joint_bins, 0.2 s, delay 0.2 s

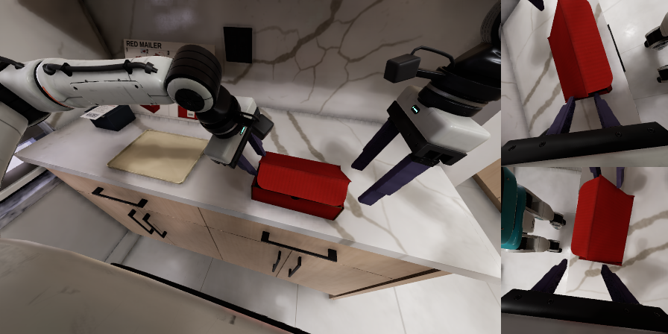R joints 92 41 -69 106 104 -104 -22, 414 -144 1072, -4 14 -99, 100 1 -4, 83. L joints 98 45 -86 126 79 -77 -19, 444 91 1029, 38 -24 -89, -89 15 -42, 47. Torso joints 378. Base. Head 16 48. Camera 146 22 1346, 65 19 -74, 28 -96 0

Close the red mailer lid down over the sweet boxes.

129 107 122 122 124 136 141 166 128 128 128 128 127 128 129 92 129 128 128 128 128 128
